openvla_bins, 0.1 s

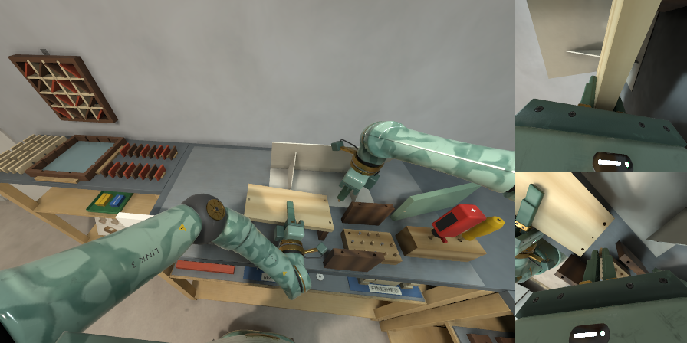R 258 71 558, -9 69 72, 63 -52 57, 6. L 103 119 608, 7 -72 69, -15 68 72, 18. Base. Head 5 46. Camera 625, 0 -70 -72

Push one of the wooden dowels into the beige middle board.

124 126 133 132 111 113 0 128 128 128 128 128 128 1 128 128 128 128 128
